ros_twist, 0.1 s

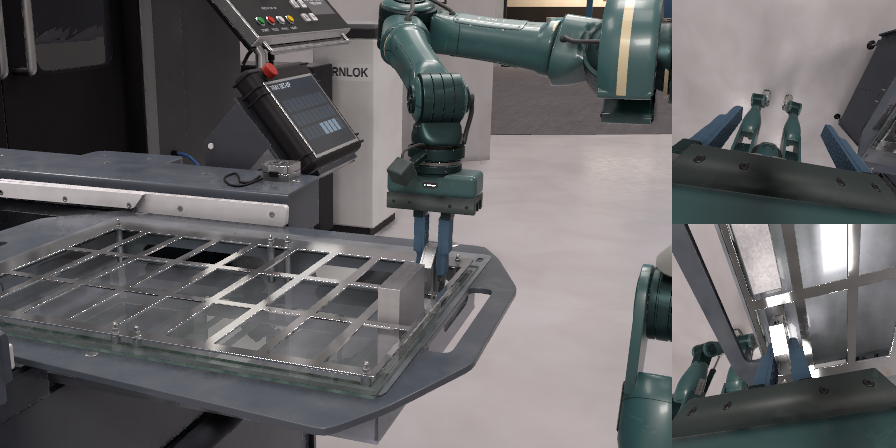R 311 -415 83, 0 -1 -100, 1 -100 1, 16. L 352 -4 267, 0 0 -100, 0 -100 0, 110. Camera 1326 -136 411, -90 -36 -25, -37 93 0

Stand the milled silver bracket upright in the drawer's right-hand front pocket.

right_twist: {linear: {x: -0.006, y: 0.004, z: -0.009}, angular: {x: 0.00, y: 0.00, z: 0.00}}
right_gripper: {position: 0.052}
left_twist: {linear: {x: 0.000, y: 0.000, z: 0.000}, angular: {x: 0.00, y: 0.00, z: 0.00}}
left_gripper: {position: 0.110}
